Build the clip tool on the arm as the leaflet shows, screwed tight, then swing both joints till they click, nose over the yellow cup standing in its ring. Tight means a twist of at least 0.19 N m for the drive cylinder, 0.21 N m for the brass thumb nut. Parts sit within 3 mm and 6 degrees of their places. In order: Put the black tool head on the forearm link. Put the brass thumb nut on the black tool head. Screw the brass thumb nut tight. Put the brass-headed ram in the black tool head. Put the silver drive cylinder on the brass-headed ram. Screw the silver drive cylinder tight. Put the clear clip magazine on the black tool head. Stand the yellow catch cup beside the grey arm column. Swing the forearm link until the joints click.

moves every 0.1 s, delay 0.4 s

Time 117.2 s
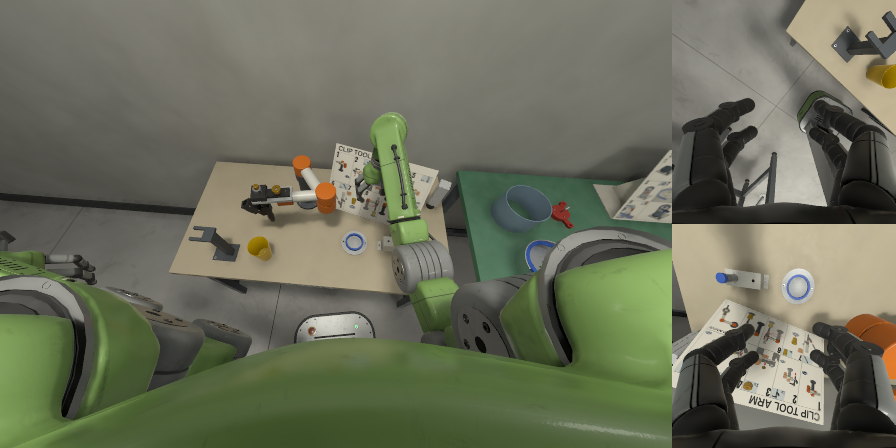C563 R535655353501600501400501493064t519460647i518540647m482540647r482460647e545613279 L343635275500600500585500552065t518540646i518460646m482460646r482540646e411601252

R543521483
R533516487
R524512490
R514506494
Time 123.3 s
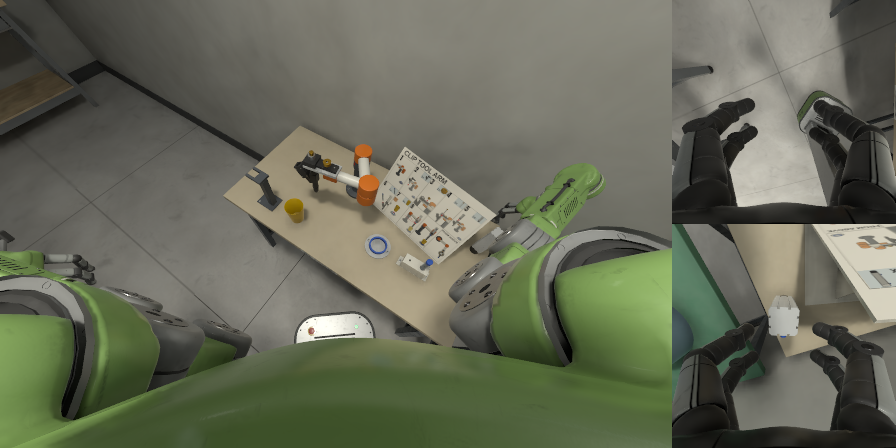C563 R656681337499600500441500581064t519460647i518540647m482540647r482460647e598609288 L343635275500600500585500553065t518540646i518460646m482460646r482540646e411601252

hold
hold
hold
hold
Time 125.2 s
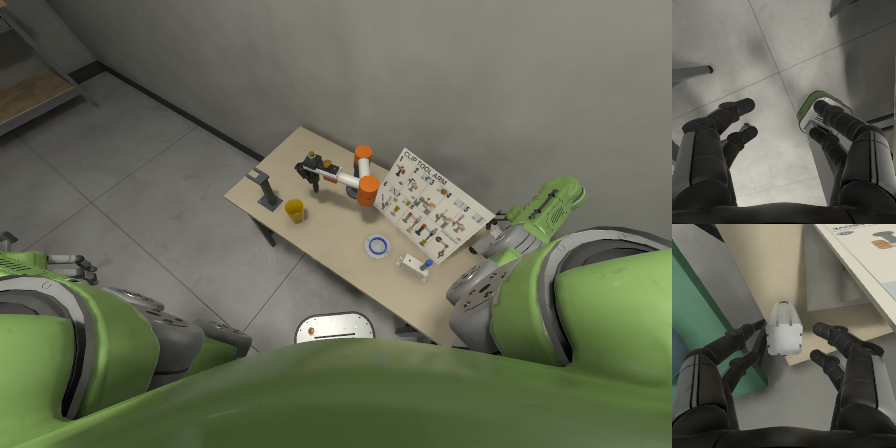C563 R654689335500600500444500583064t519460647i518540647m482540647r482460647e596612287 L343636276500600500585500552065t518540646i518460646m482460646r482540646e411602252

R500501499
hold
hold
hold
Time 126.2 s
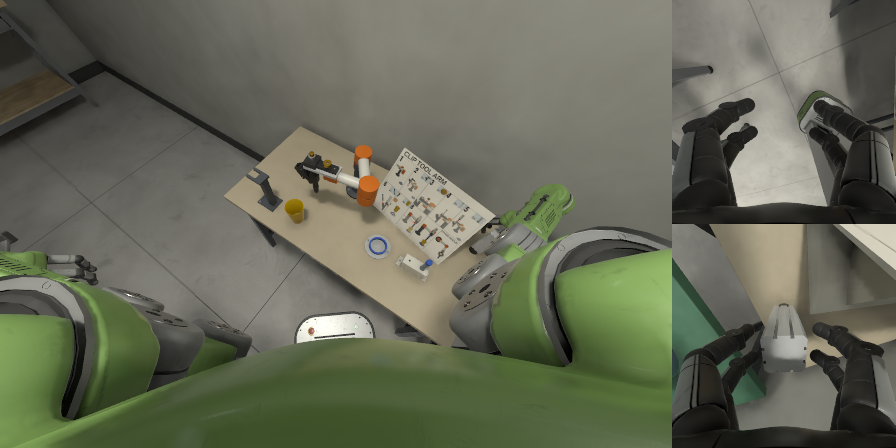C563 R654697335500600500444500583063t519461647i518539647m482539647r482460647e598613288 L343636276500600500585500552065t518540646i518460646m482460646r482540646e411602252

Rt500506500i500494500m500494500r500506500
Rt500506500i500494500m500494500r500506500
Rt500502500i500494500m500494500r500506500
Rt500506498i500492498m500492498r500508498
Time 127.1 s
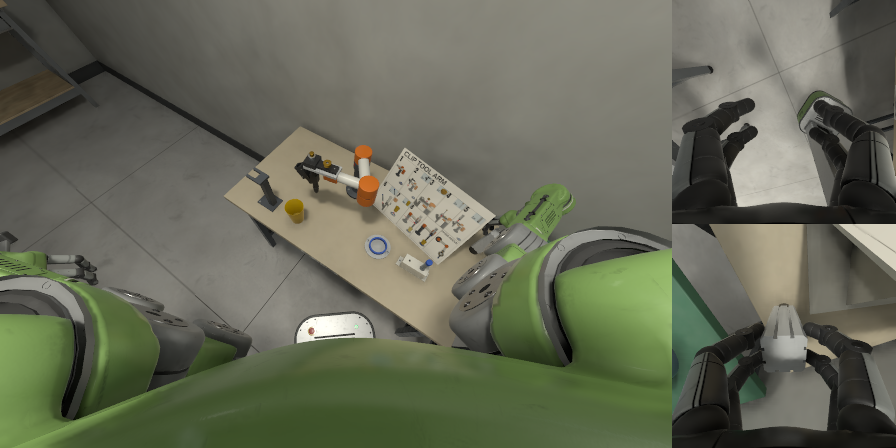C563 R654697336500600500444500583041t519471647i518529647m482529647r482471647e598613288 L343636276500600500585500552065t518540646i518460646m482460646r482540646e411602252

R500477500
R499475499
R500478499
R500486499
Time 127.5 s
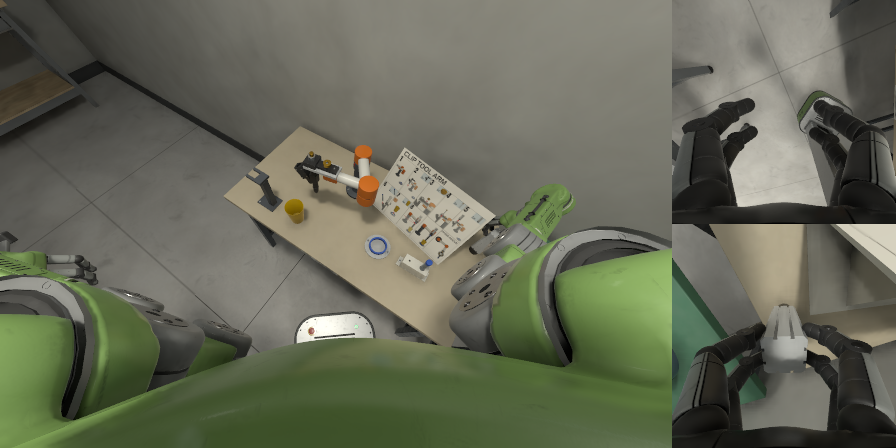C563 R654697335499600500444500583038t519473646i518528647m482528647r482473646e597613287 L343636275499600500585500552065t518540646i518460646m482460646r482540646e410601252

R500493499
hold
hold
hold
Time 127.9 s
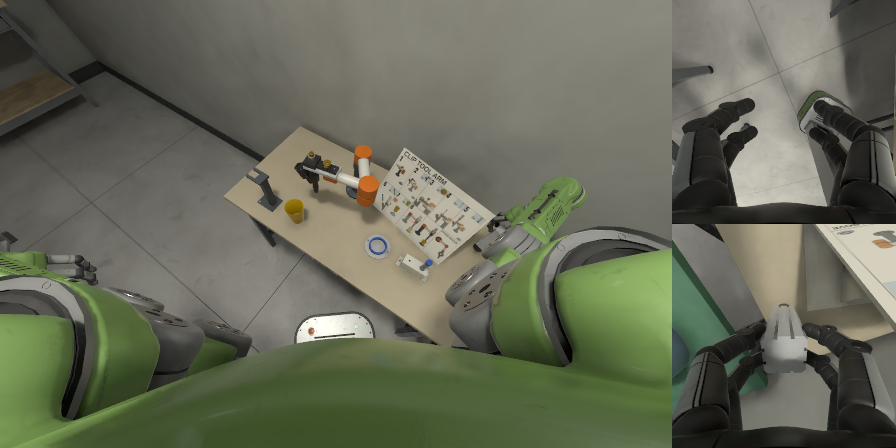C563 R654689335500600500444500583038t519473646i518528647m482528647r482473646e596612286 L343636275499600500585500552065t518540646i518460646m482460646r482540646e410601252

R501488502500498500500
R504477506500496500500
R508465512501494500500
R509459514500492500500
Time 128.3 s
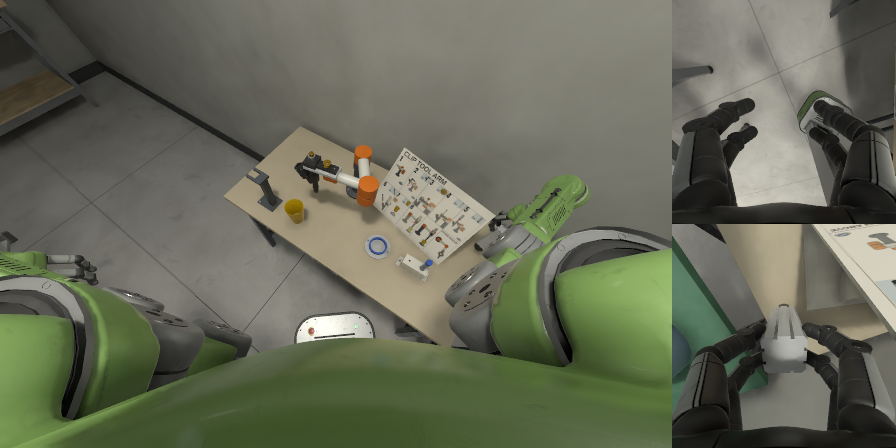C563 R654688335500600500444500583038t519473646i518528647m482528647r482473646e595612286 L343636275499600500585500552065t518540646i518460646m482460646r482540646e410601252

R512450517500490500500
R513445518500488500500
R513442519500488500500
R512442520500488500500
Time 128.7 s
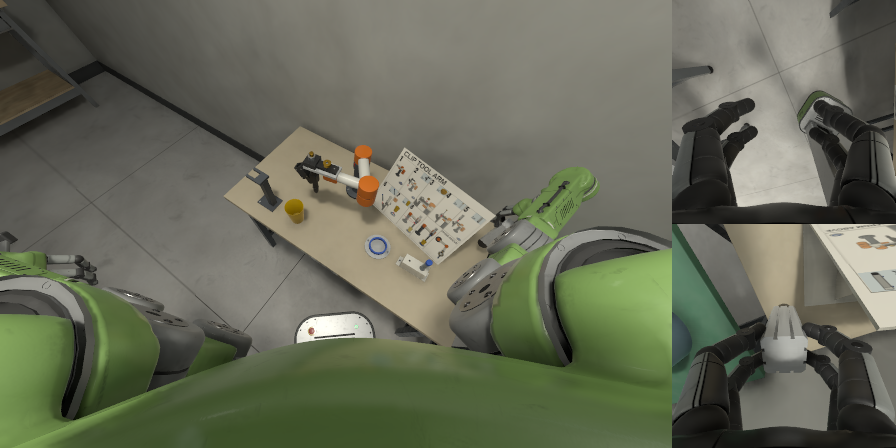C563 R656680338499600500440499580038t519473646i518528647m482528647r482473646e597608288 L343636275499600500585500552065t518540646i518460646m482460646r482540646e410601252

R509441521500488500500
R505441523501487500500
R496443525501486500500
R487446527500485500500
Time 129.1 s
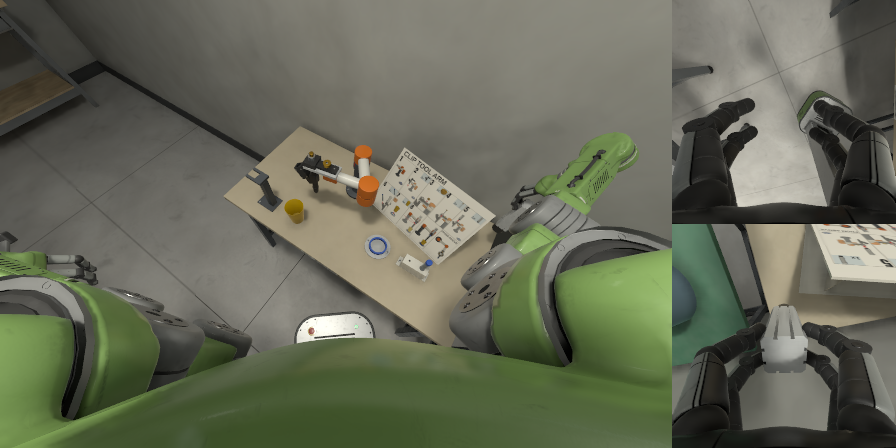C563 R661659346500600500428500569038t519473646i518528647m482528647r482473646e603594295 L343636275499600500585500552065t518540646i518460646m482460646r482540646e410601252

R475452529500485500500
R465458530500485499500
R456467529501486500500
R451475528501487500500
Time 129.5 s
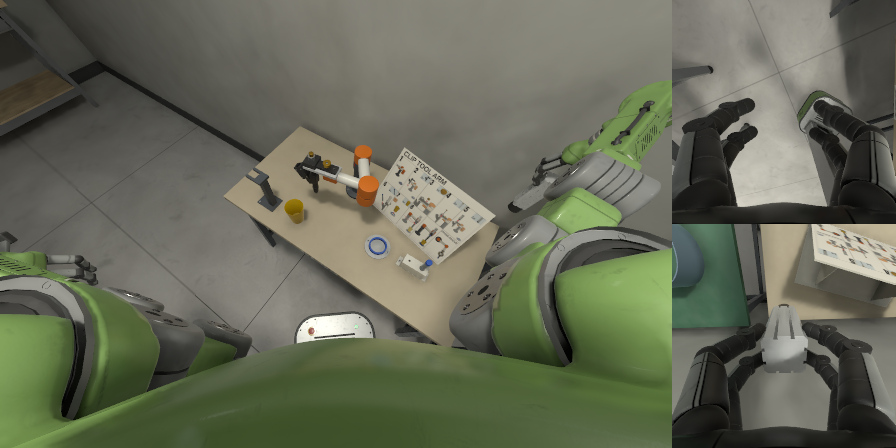C563 R663636356499600500416499554038t519473646i518528647m482528647r482473646e607574303 L342636275499600500585500552065t518540646i518460646m482460646r482540646e410601252

R448482526500488500500
R446487525500489500500
R444491523500490501500
R443494522500490501500
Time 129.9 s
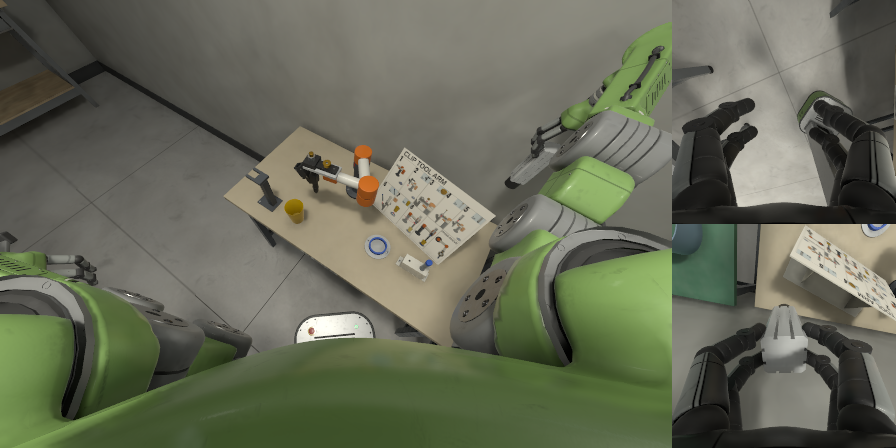C563 R651620369500600500406500535038t519473646i518528647m482528647r482473646e601563310 L342636275499600500585500552065t518540646i518460646m482460646r482540646e410601252

R442495521500490500500
R442495520500490500500
R442495520500490501500
R443494519500489501500
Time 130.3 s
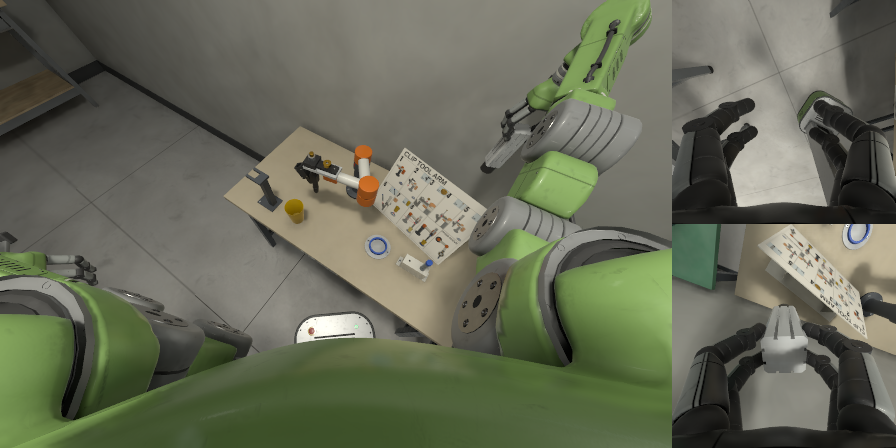C563 R629615380500600500402500519038t519473646i518528647m482528647r482473646e589562314 L343636275499600500585500552065t518540646i518460646m482460646r482540646e411601252

R443494518500488500500
R443495517500487500500
R442494516500487501500
R442493514501486501500
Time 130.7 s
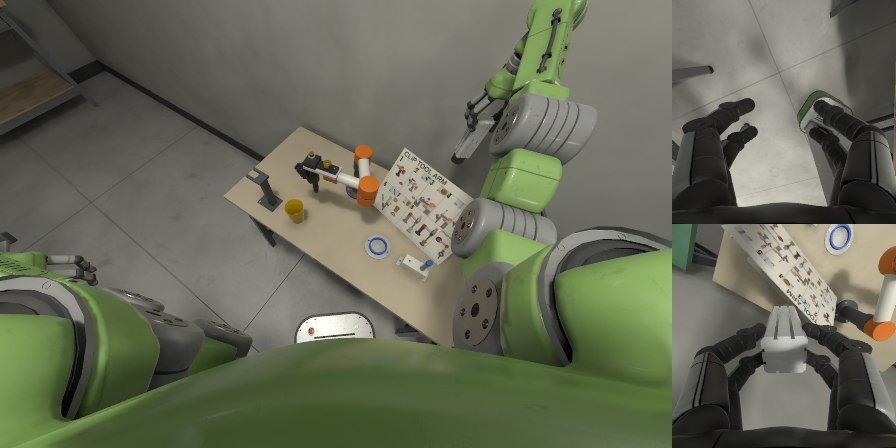C563 R605614390500600500400500504038t519473646i518528647m482528647r482473646e577561318 L343636275499600500585500552065t518540646i518460646m482460646r482540646e411601251

R441493511501484500500
R441492509500483500500
R440491506500482500500
R441490502501481501500
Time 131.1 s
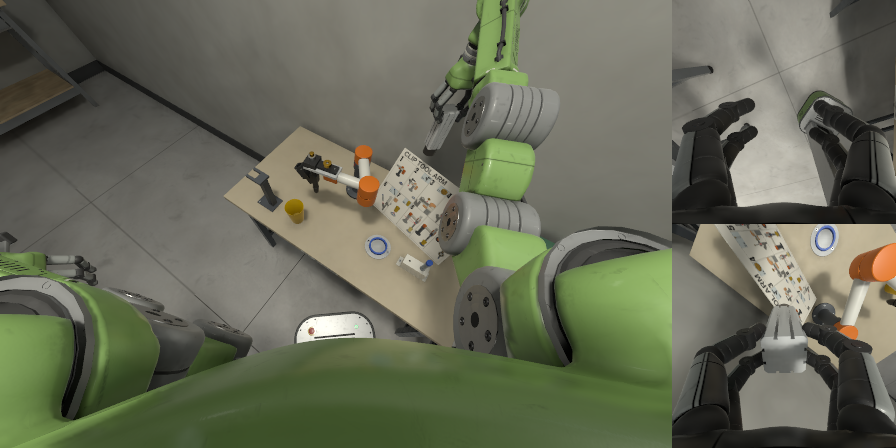C563 R581612398500600499401500486038t519473646i518528647m482528647r482473646e565559323 L343636275499600500585500552065t518540646i518460646m482460646r482540646e411601251

R441491498501481501500
R441490495500481501500
R441490491500482500500
R442489489500483500500
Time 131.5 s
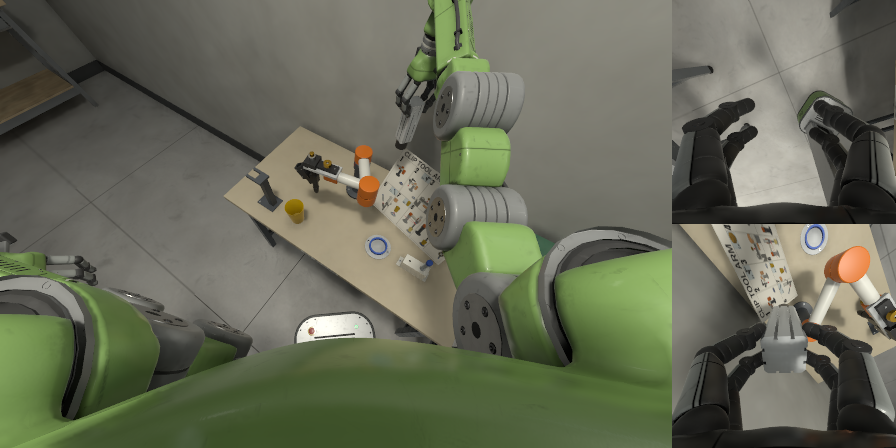C563 R556610403501600500407500462038t519473646i518528647m482528647r482473646e553557326 L343636275500600500585500552065t518540646i518460646m482460646r482540646e411601251

R443490486500483500500
R443489484500483501500
R444489482500484501500
R444489482500485501500
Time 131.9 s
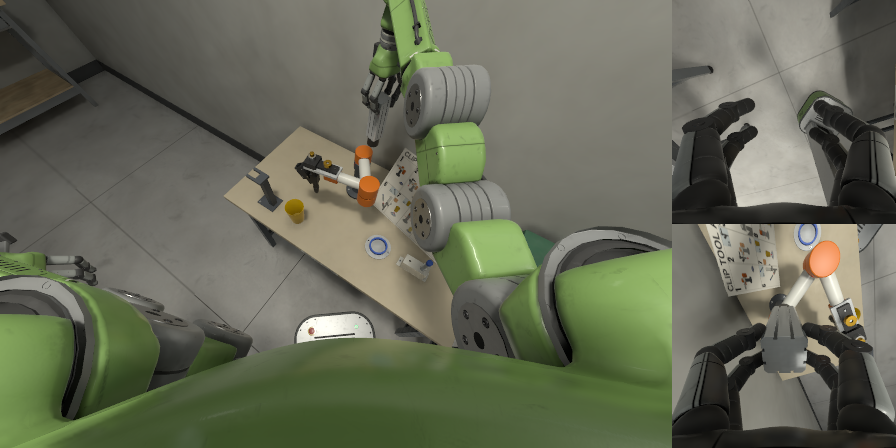C563 R530607402500600500421500438038t519473646i518528647m482528647r482473646e540555325 L343636275500600500585500552065t518540646i518460646m482460646r482540646e411601251

R444490481500485500500
R447490482500485500500
R458494485500488501500
R472500489500492501500
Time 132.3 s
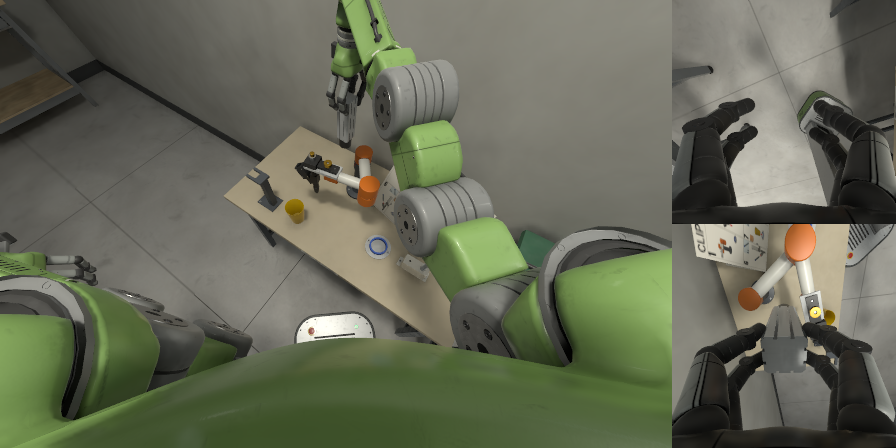C563 R506604397500600500439500421038t519473646i518528647m482528647r482473646e528553323 L343636275500600500585500552065t518540646i518460646m482460646r482540646e412601251

R488505493t499526490i501462483m501462483r501536484
R499505496
R504503498
hold
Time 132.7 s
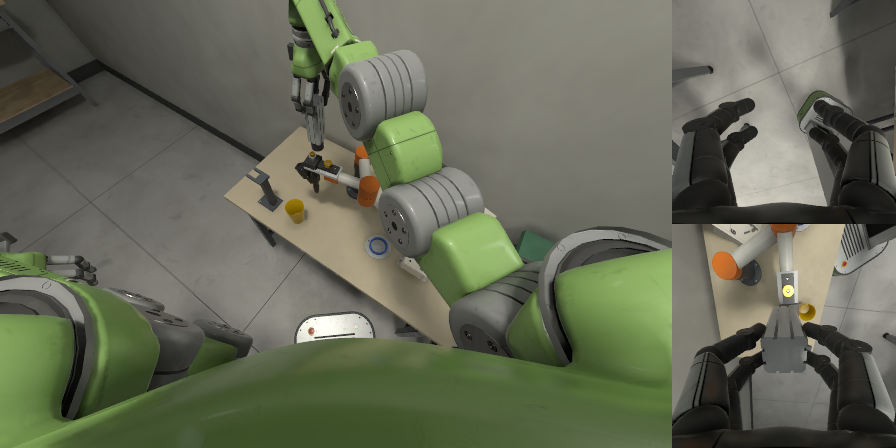C563 R484601390501600500456500410038t519474646i518528647m482528647r482473646e516550321 L343636275500600500585500552065t518540646i518460646m482460646r482540646e412601251

hold
R501497496
hold
hold
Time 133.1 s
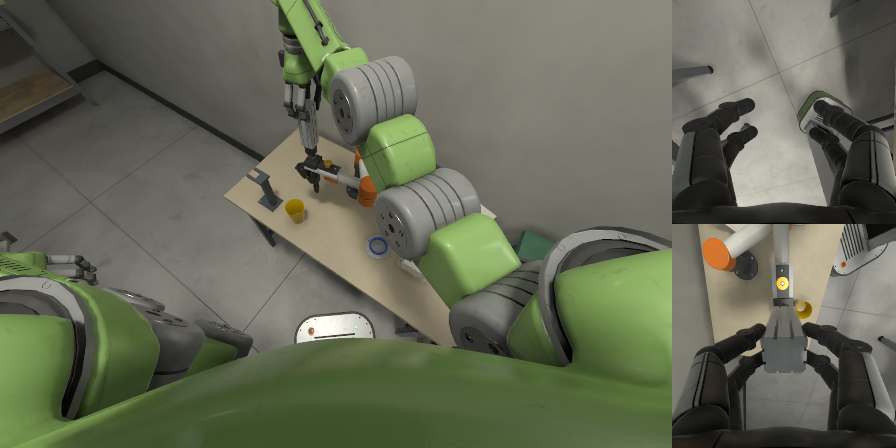C563 R480604389500600499459500409038t519473646i518528647m482528647r482473646e514551320 L343636275500600500585500552065t518540646i518460646m482460646r482540646e412601251

hold
hold
hold
R504500497
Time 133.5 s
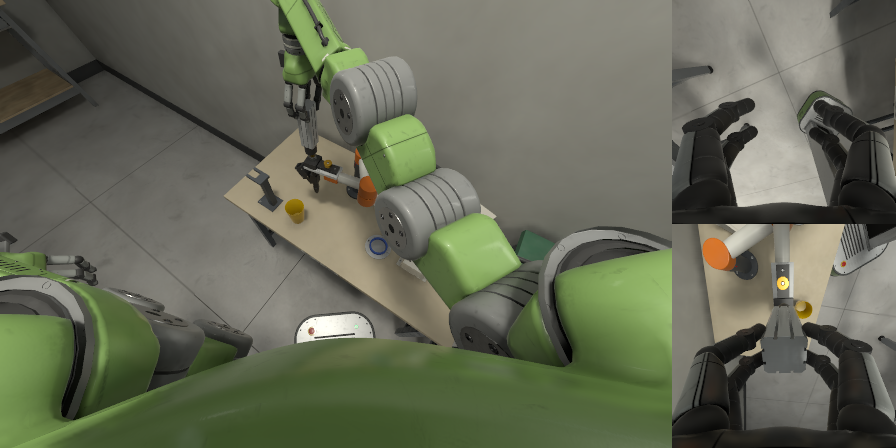C563 R480604389500600499459500409038t518473646i518528647m482528647r482473646e514552320 L343636275500600500585500552065t518540646i518460646m482460646r482540646e412601251

R504502496501499500500
R504505496
R503506497
R502506497
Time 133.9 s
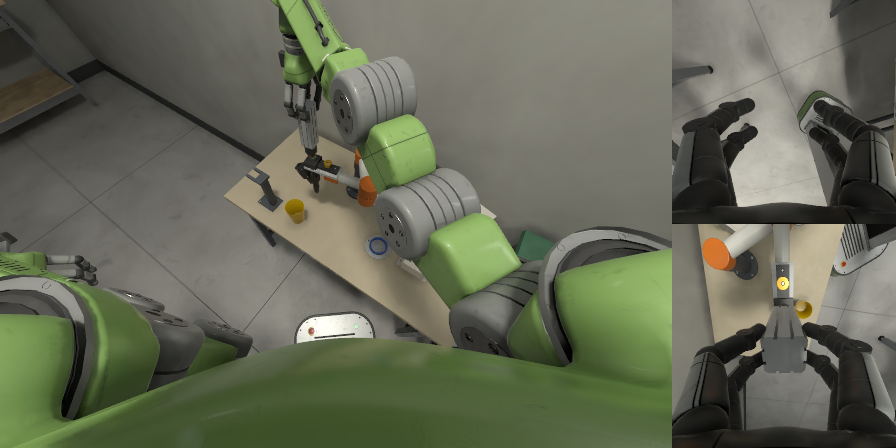C563 R480604389500600499459500409038t518473646i518528647m482528647r482473646e514552320 L343636275500600500585500552065t518540646i518460646m482460646r482540646e412601251

R502503497
R502501497
hold
hold
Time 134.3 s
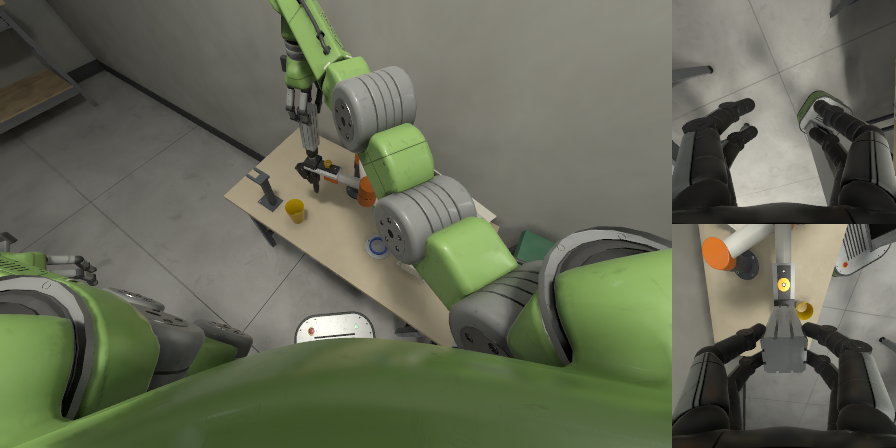C563 R481607389500600500460500408038t518473646i518528647m482528647r482473646e515555320 L343636275500600500585500552065t518540646i518460646m482460646r482540646e412601251

hold
hold
hold
hold
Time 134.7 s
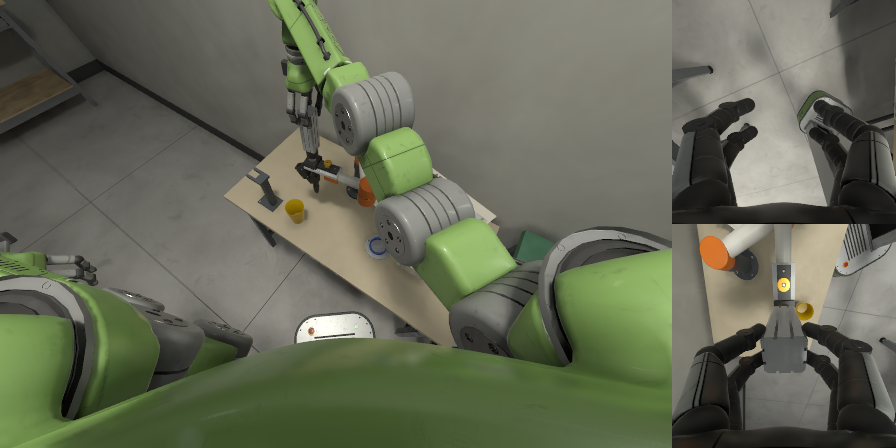C563 R481608389500600500460500409038t518473646i518528647m482528647r482473646e515556320 L343636275500600500585500552065t518540646i518460646m482460646r482540646e412601251

R504497496
hold
R504497496
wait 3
R500498498
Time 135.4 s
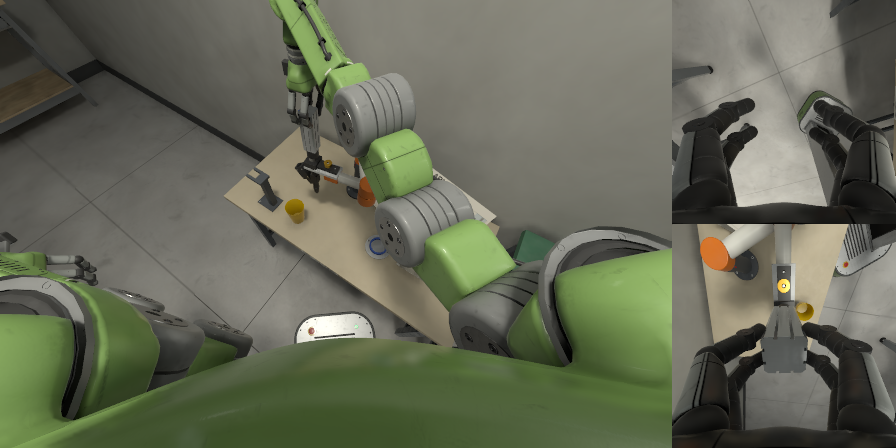C563 R481608389500600500460500409038t518473646i518528647m482528647r482473646e515556319 L343636275500600500585500552065t518540646i518460646m482460646r482540646e412601251

R499498498499500500500
Re498500504
R501497498
hold
hold
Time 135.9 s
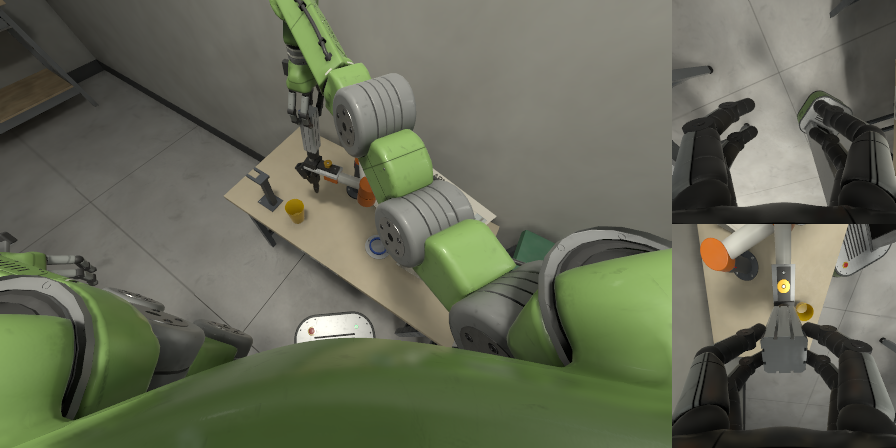C563 R481608389500600500460500409038t518473646i518528647m482528647r482473646e515556319 L343636275500600500585500552065t518540646i518460646m482460646r482540646e412601251

hold
R502497497501500501500
R502497498
R502497498
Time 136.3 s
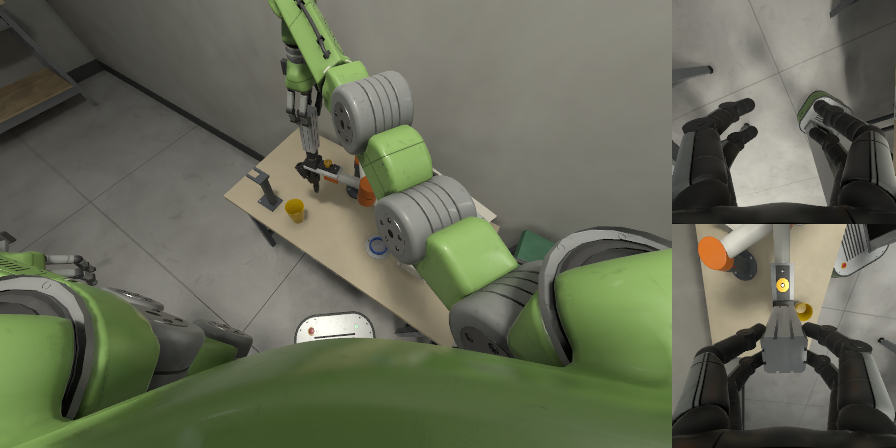C563 R480608389500600499460499409038t518473646i518528647m482528647r482473646e514556320 L343636275500600500585500552065t518540646i518460646m482460646r482540646e412601251

hold
hold
hold
hold
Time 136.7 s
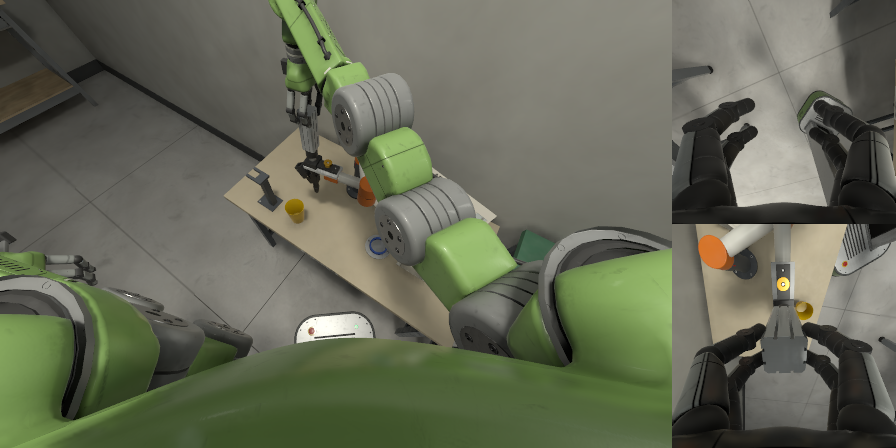C563 R480608389500600500460500409038t518473646i518528647m482528647r482473646e515557320 L343636275500600500585500552065t518540646i518460646m482460646r482540646e412601251

R503498496e499507501 Le499499501
Re499509501
R503500497
R502501497
R502503497
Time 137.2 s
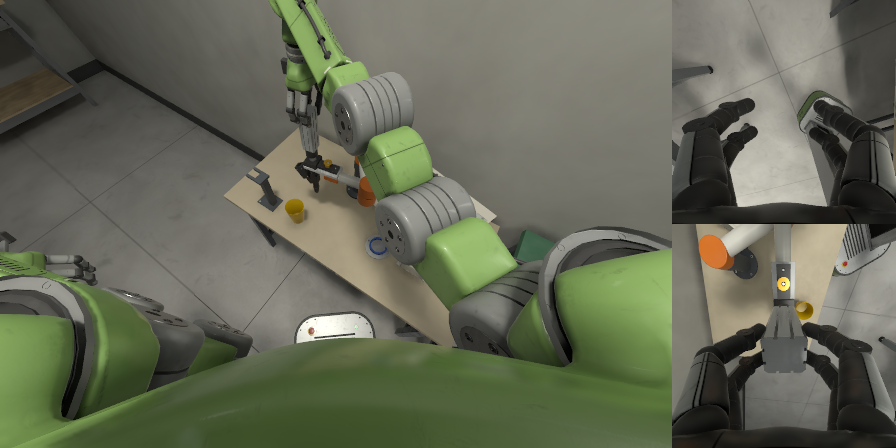C563 R480608389500600500460500409038t518473646i518528647m482528647r482473646e515556320 L343636275500600500585500552065t518540646i518460646m482460646r482540646e412601251

R502503497
R502503497
R502503497
R502503497
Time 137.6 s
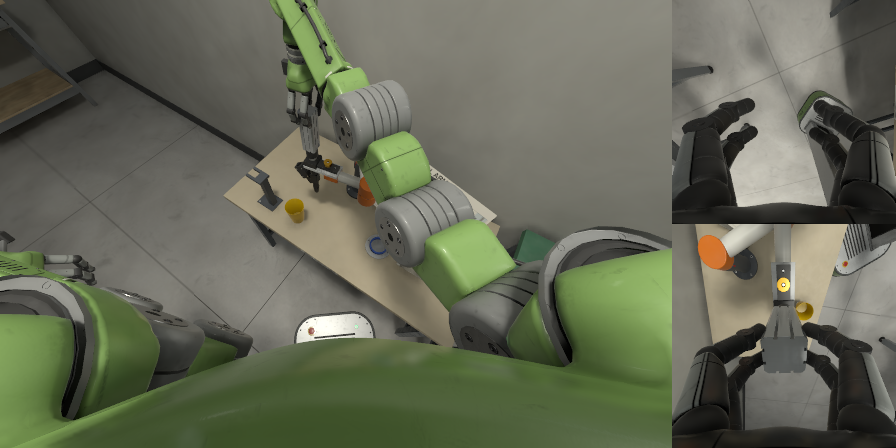C563 R481608389500600500460500409038t518473646i518528647m482528647r482473646e515559320 L343635275500600500585500552065t518540646i518460646m482460646r482540646e412600251

R502502497
hold
hold
hold
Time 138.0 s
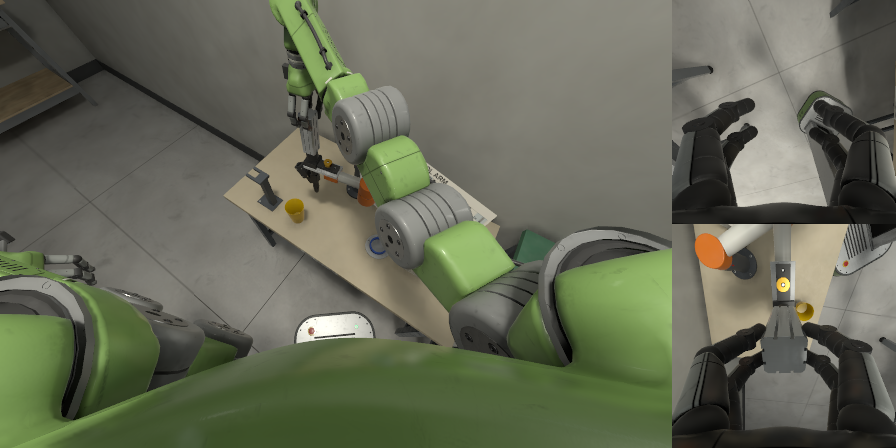C563 R480611389500600500460500409038t518473646i518528647m482528647r482473646e515561320 L343635275500600500585500552065t518540646i518460646m482460646r482540646e412600251

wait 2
R502499497500513500500e500503501 Le499499501
R502499497500528500500
R502499497500541500500
R502499497500549501500
R502499497501553501500
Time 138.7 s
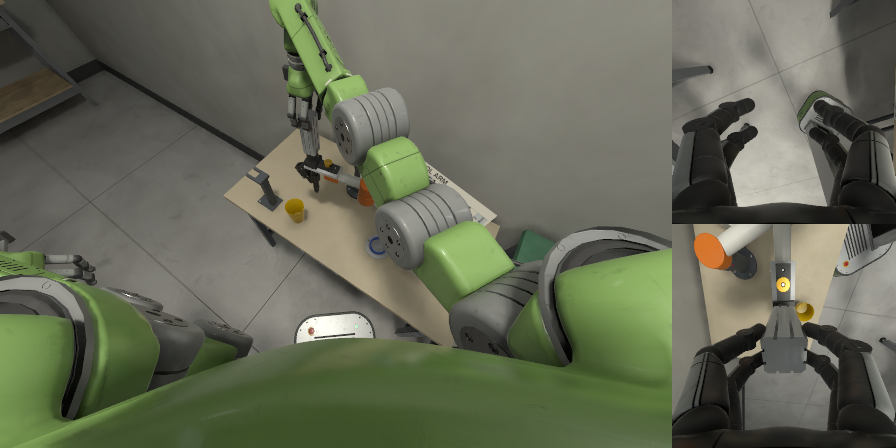C563 R480611389500600500460500408038t518473646i518527646m482528647r482473646e515562320 L343635275500600500585500552065t518540646i518460646m482460646r482540646e412600251

R502499497500553500500
R501499498500554500500
R501499498500554500500
R501499498500553501500
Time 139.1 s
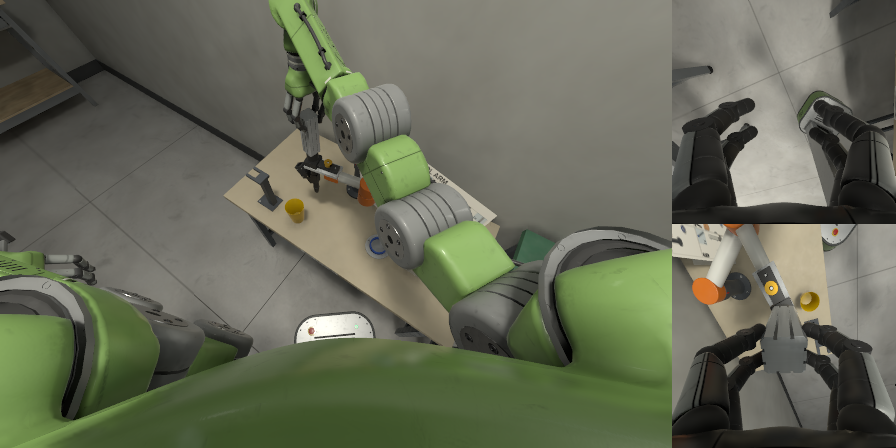C563 R480611389500600500418500442038t518473646i518527646m482528647r482473646e515559320 L343635275500600500585500553065t518540646i518460646m482460646r482540646e412600252

R501499498501553501500
R501499498501554500500
R501499498500554500500
R501499498500553500500
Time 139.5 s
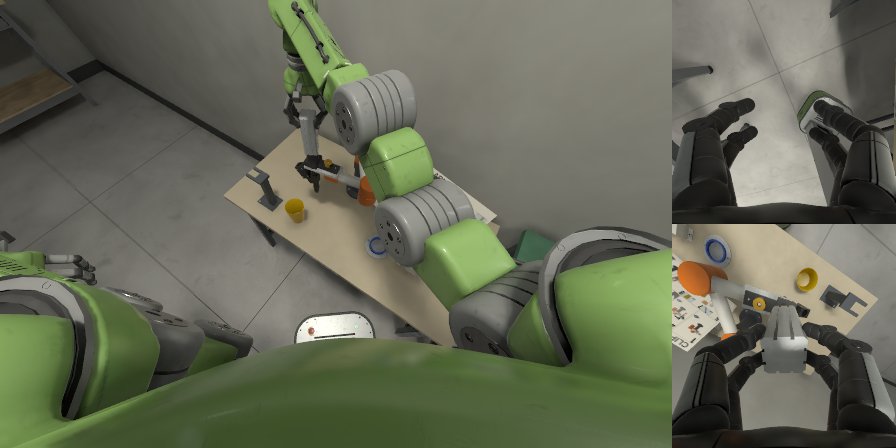C563 R480612389500600500401500517038t518473646i518528646m482528647r482473646e515555319 L343635275500600500585500552065t518540646i518460646m482460646r482540646e412600252

R501499498500554500500
R502499499501554500500
R502499499501554500500
R502499498501553500500
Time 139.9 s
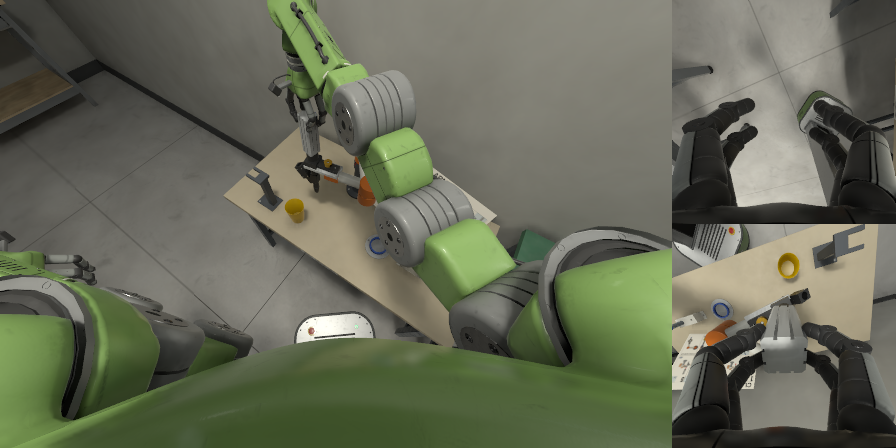C563 R480612389500600501434500575038t518473646i518528646m482528647r482473646e515555319 L343635275500600500585500552065t518540646i518460646m482460646r482540646e412600252

R502499498500554500500
R502499498500554500500
R502499498501554500500
R502499498501553500500
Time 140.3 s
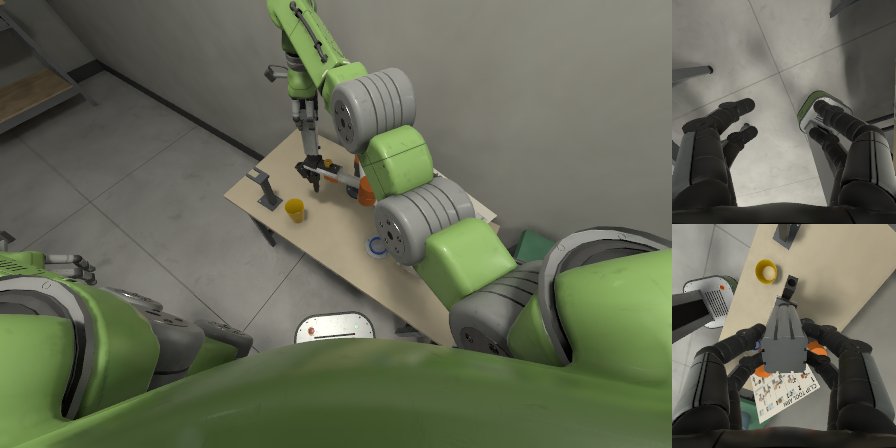C563 R480612389500600501516499599038t518473646i518528646m482528647r482473646e514554320 L343635275500600500585500552065t518540646i518460646m482460646r482540646e412600252

R502499498500552500500
R502499498500545500500
R502499498500535500500
R502499498500520500500
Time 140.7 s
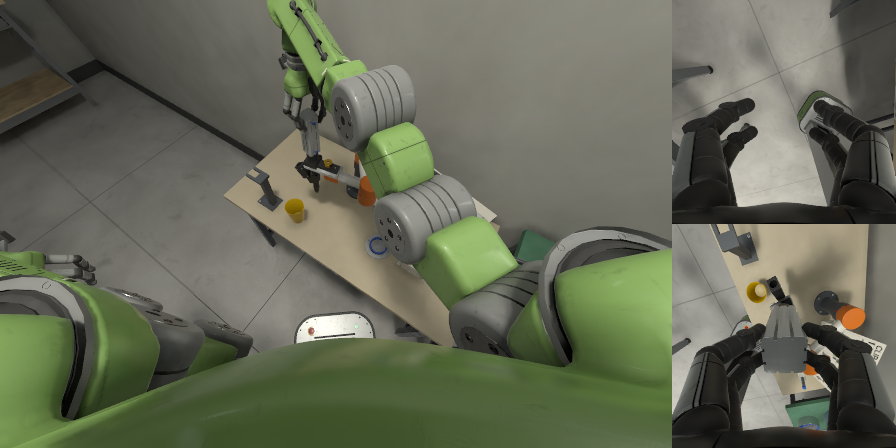C563 R480612389501600500581499559038t518473646i518527646m482528647r482473646e514554320 L343635275500600500585500552065t518540646i518460646m482460646r482540646e412600252

R502499498500508500500
hold
Re499529502
hold
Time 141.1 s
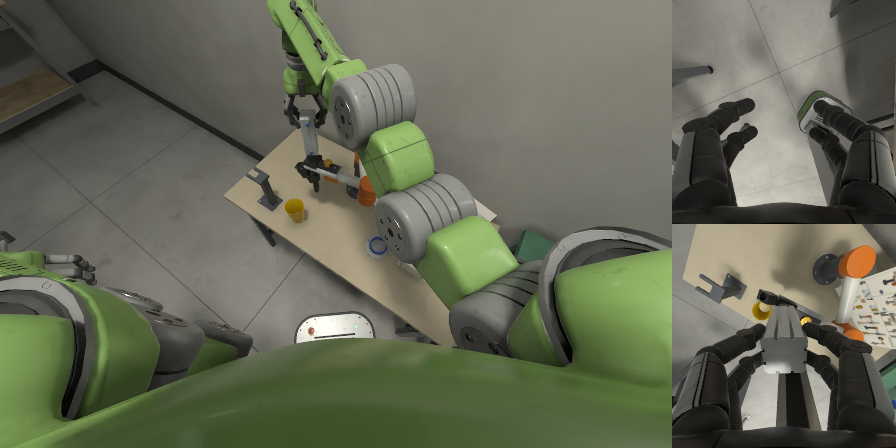C563 R480612390500600500600500498038t518473646i518528646m482528647r482473646e514553320 L343635275500600500585500552065t518540646i518460646m482460646r482540646e412600252

R502499497
R502501497t500520493i500470488m500470488r500528489
Rt500507498i500489497m500489497r500510497e499507501
R502500497t500499500i500501500m500501500r500499500
Rt500499500i500501500m500501500r500499500
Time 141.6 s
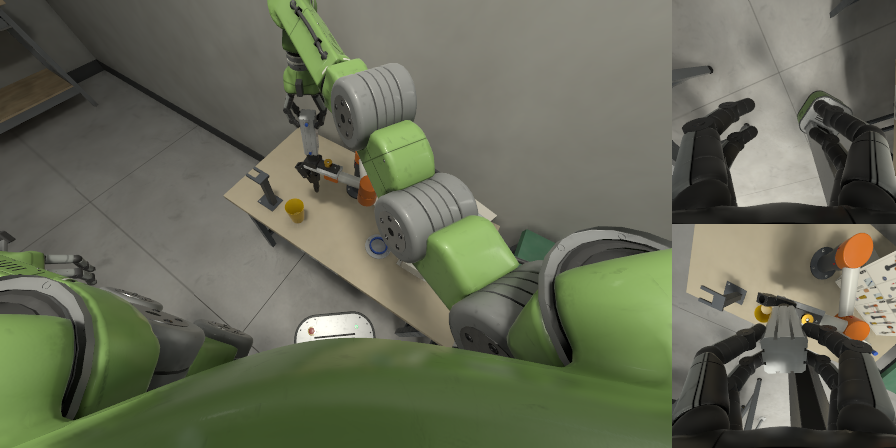C563 R480612390500600500600500491038t518473646i518528646m482528647r482473646e514553320 L343635275500600500585500552065t518540646i518460646m482460646r482540646e412600252

Rt500499500i500502500m500502500r500499500
Rt500498500i500502500m500502500r500498500
Rt500495500i500505500m500505500r500494500
Rt500491500i500508500m500507500r500491500
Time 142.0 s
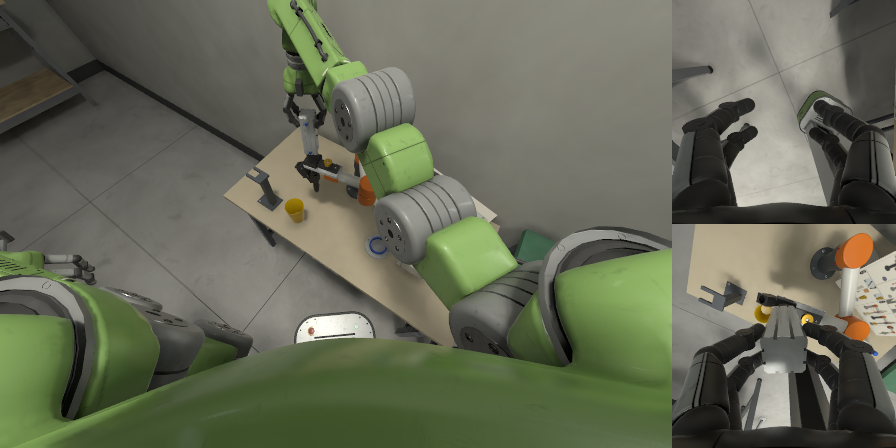C563 R480611390500600500600500491041t519472646i518529647m482529647r482472646e514555320 L343635275500600500585500552065t518540646i518460646m482460646r482540646e412600252

Rt500493500i500506500r500493500
hold
R502499498r500499500
Re500506500
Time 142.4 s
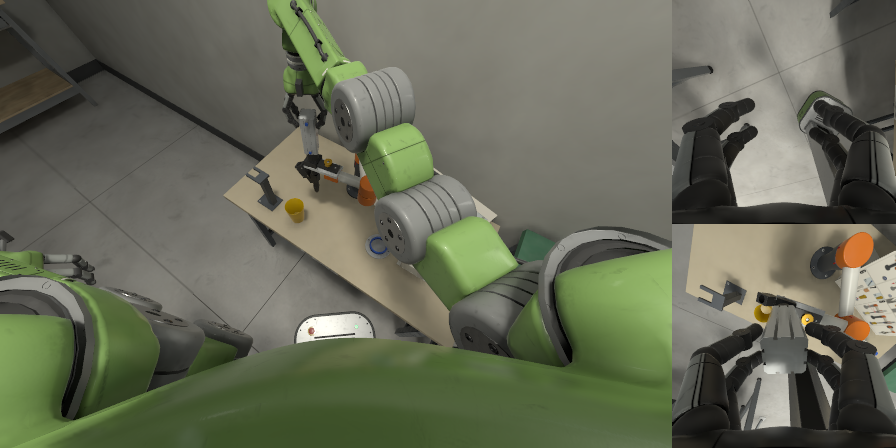C563 R480612390501600500600499491049t519468646i518533647m482533647r482468647e514555320 L343635275500600500585500552065t518540646i518460646m482460646r482540646e412600252

Re499509501
hold
R502500498
hold
hold
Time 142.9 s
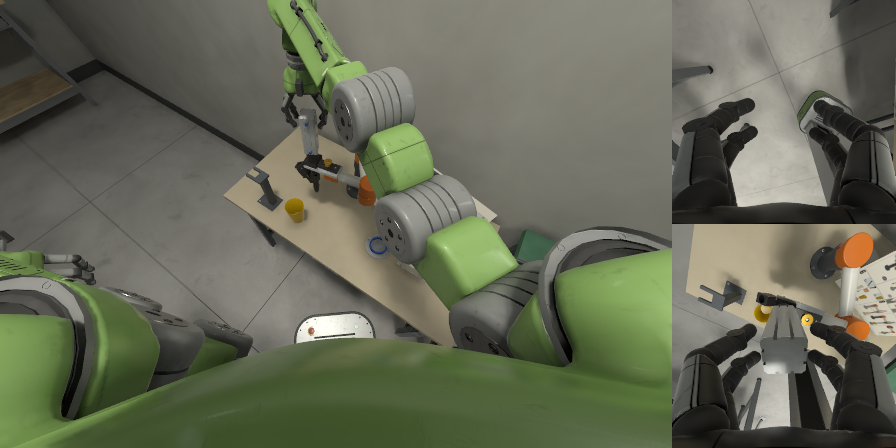C563 R480611390501600500600499491059t519462646i518537647m482537647r482463647e514555320 L343635275500600500585500552065t518540646i518460646m482460646r482540646e412600252

hold
R502500497500497500500
R502500497501486500500
R502500497501472501500
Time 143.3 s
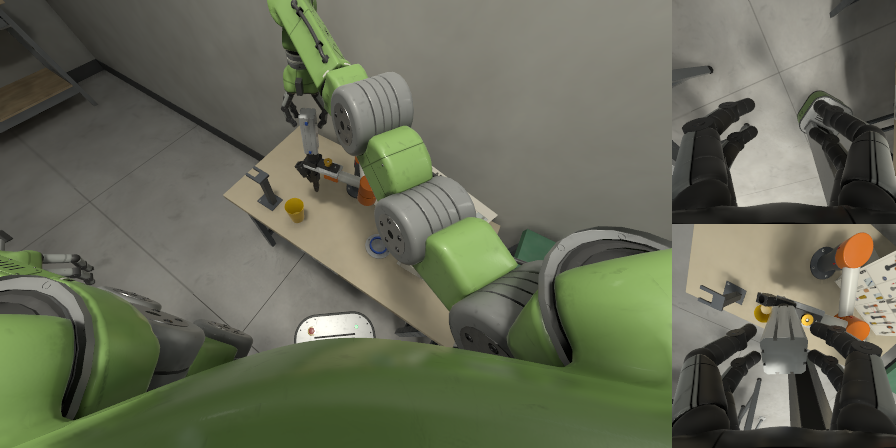C563 R480611390501600500600499491059t519462646i518537647m482537647r482463647e514556320 L343634275500600500585500552065t518540646i518460646m482460646r482540646e412599252

R502500497500458501500
R502501497500448500500
R502501497500444500500
R502501498500443500500
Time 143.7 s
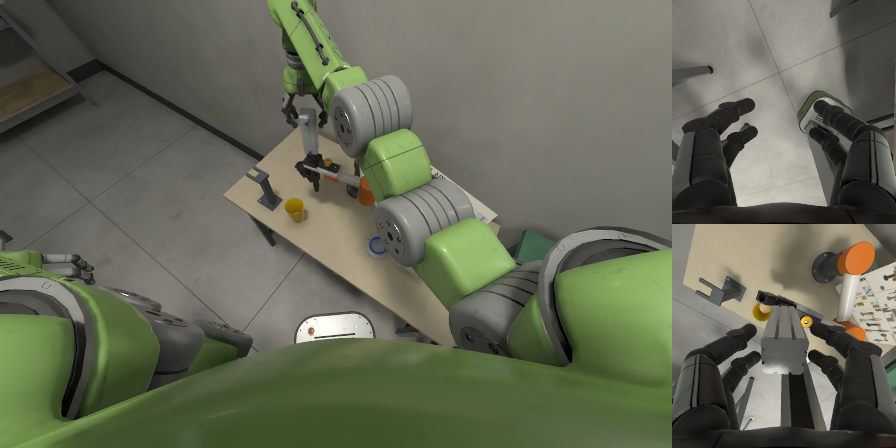C563 R480611390500600501600499505059t519462646i518537647m482537647r482463647e514557320 L343634275500600500585500552065t518540646i518460646m482460646r482540646e412599252

R502501498500443500500
R502501498500443499500
R502501498500443500500
R502500498500443500500
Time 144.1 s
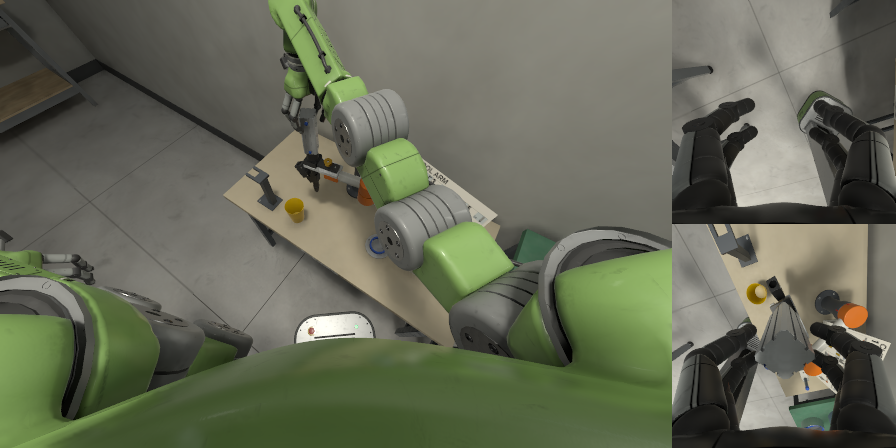C563 R480612389500600501577500564059t519462646i518537647m482537647r482463647e514562320 L343634275500600500585500552065t518540646i518460646m482460646r482540646e412599252

R502501498500443500500
R502501498500443500500
R501501498500443500500
R502501498500443500500
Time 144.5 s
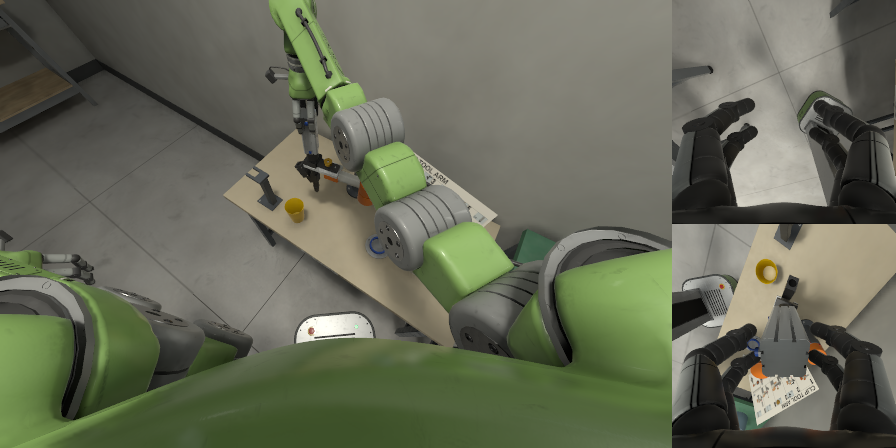C563 R480612389500600500494500600059t519462646i518537647m482537647r482463647e514566321 L343634275500600500585500552065t518540646i518460646m482460646r482540646e412599252

R502500497500443500500
R502500497500443500500
R502501497500443500500
R502501498500443500500
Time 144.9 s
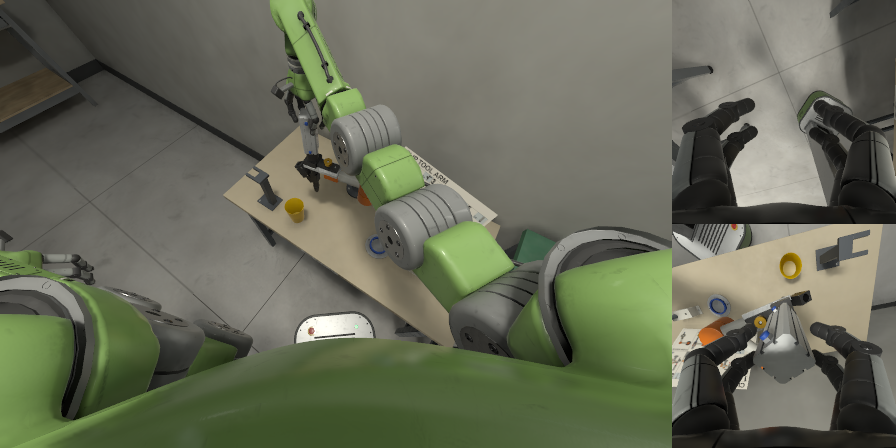C563 R480613389500600500429500570059t519462646i518537647m482537647r482463647e514570322 L343634275500600500585500552065t518540646i518460646m482460646r482540646e412599252

R502501498500443500500
R502500498501443500500
R502501497501443500500
R501501497500443500500
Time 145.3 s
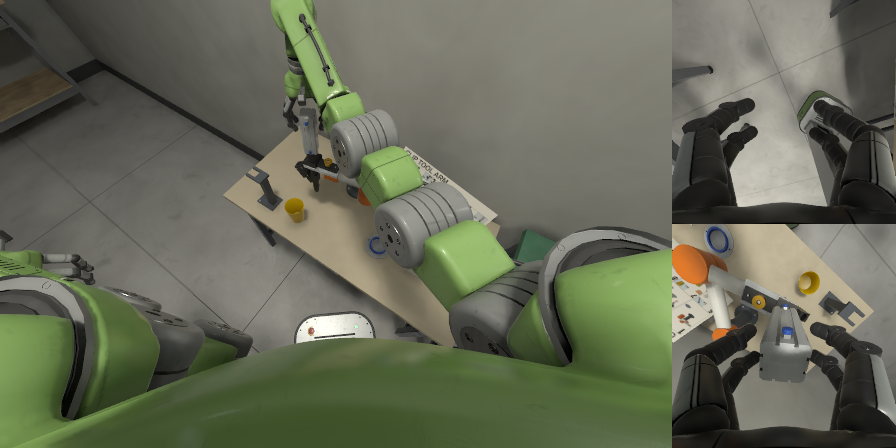C563 R480614389500600500401500484059t519462646i518537647m482537647r482463647e514572322 L343634275500600500585500552065t518540646i518460646m482460646r482540646e412599252

R502501498500443499500
R502500498500443500500
R502500498500443500500
R502500498501444500500
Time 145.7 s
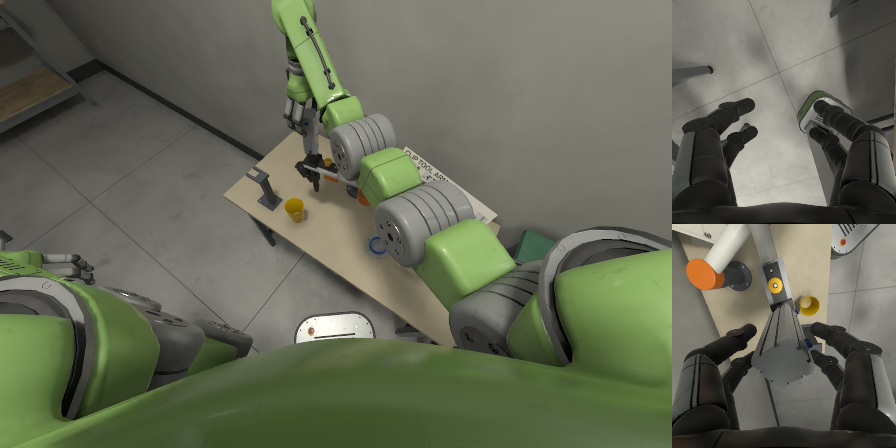C563 R480614389500600500445500416059t519462646i518537647m482537647r482463647e513574322 L343634275500600500585500552065t518540646i518460646m482460646r482540646e412599252

R502500497501452500500
R502501497500463500500
R501500498500479500500
R502499498
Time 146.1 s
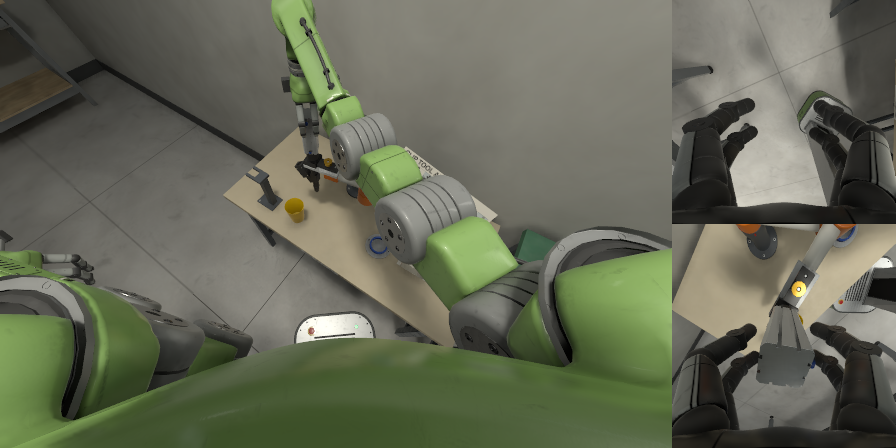C563 R480615389500600500525500403059t519462646i518537647m482537647r482463647e513574323 L343634275500600500585500552065t518540646i518460646m482460646r482540646e412599252

R502499497500499500500
hold
Rt500503500i500497500m500497500r500503500
Rt500505500i500495500m500495500r500505500
